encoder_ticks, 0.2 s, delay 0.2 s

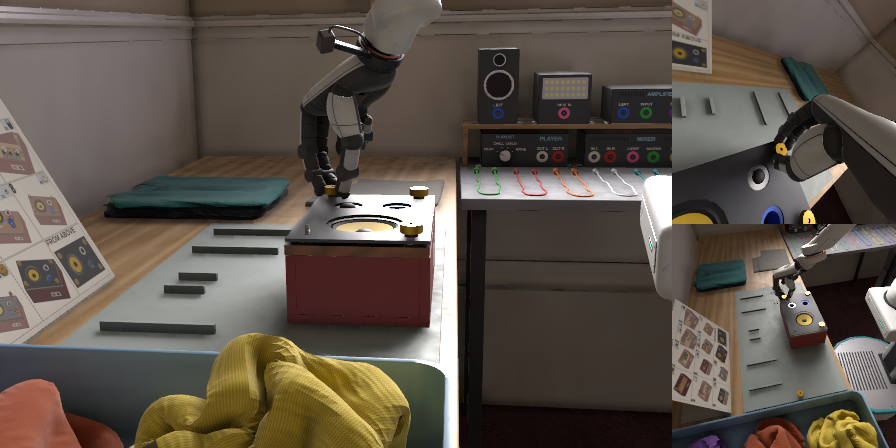R joints 6 15 124 -70 24 83, 604 -112 135, 0 0 -100, 79 -62 0, 17, tips 21 48 176, 34 87 178, 9 86 177, -14 57 90, -30 56 81. Torso joints 515. Base. Camera 257 999 347, 29 -93 -23, -96 -29 -2
2120,2213,3457,1248,2318,2995,17,21,48,176,34,87,178,9,86,177,-14,57,90,-30,56,81,515,0,0,2048

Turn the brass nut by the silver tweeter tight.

2030,2318,3301,1306,2735,3170,0,25,77,164,31,72,172,8,74,171,-14,58,84,-30,58,76,515,0,0,2048
